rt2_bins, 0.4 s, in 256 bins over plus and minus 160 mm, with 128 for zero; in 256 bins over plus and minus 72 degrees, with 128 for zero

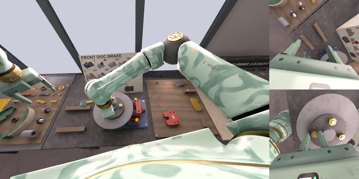R 320 72 134, -1 0 -100, 99 17 0, 30. L 430 368 246, 0 0 -100, 53 -85 0, 89. Base. Head -12 54. Camera 117 -15 601, 57 -12 -81, -21 -98 0

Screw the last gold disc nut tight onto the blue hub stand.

0 128 128 128 128 128 217 185 128 128 128 128 128 128 48 128 128 128 128 128
